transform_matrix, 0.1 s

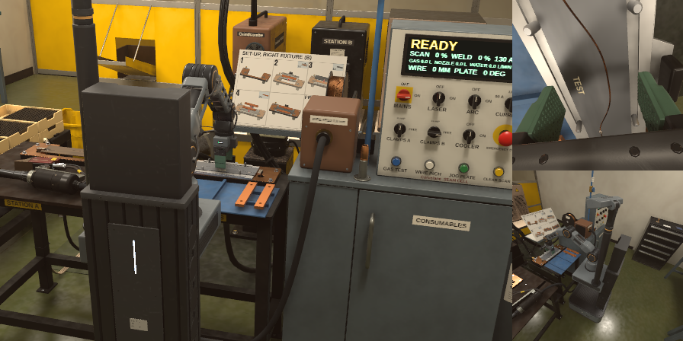R 623 3 62, 0 0 -100, 100 -2 0, 80. Base. Camera -1409 -529 870, 91 18 -37, 21 -98 2
matrix: 0.024 1.000 0.002 0.623 1.000 -0.024 0.000 0.003 0.000 0.002 -1.000 0.062; gripper: 0.080
base: 0.000 0.000 0.000

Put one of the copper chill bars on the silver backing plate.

matrix: 0.024 1.000 0.002 0.622 1.000 -0.024 0.000 0.014 0.000 0.002 -1.000 0.083; gripper: 0.085
